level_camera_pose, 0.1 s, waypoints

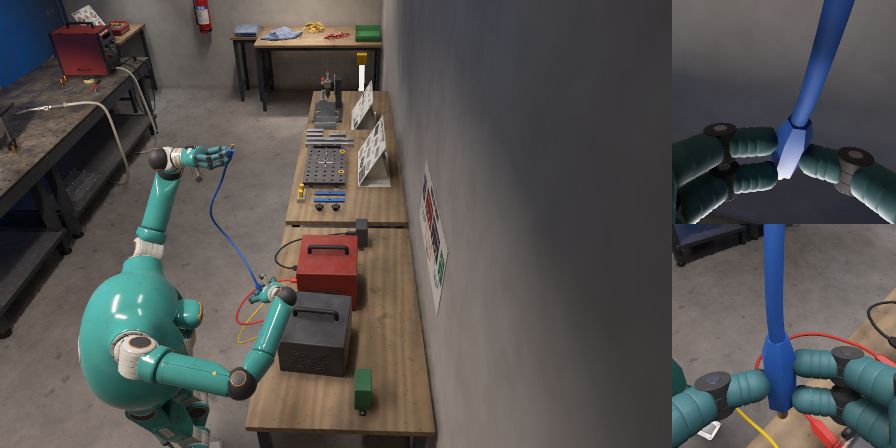R -294 1246 1251, -50 53 69, 73 -17 66, 11, tips 0 -16 130, 12 12 132, -12 12 131. L -332 704 1279, 98 -13 -15, 16 9 98, 11, tips 0 17 131, 12 -11 130, -12 -11 131. Base. Camera 1565, -1 60 80, 100 1 0
R427811563450553569573483566011t500500500i500500500m500500500 L417676570598487485516509598011t500500500i500500500m500500500 B500500500

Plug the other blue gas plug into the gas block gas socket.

R442817552460570559564475573000t500522480i500483491m500482489 L418701567599503486514509599000t500477481i500518488m500514493 B501501499
